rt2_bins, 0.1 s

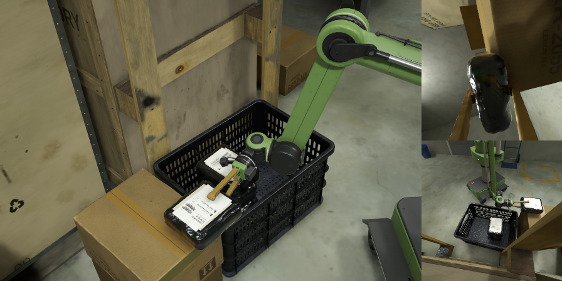R 111 804 472, -80 58 -14, 11 -8 -99, 76. Camera -846 769 1614, 74 2 -68, -2 -100 -6

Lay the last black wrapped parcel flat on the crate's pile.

0 128 128 136 128 128 128 106
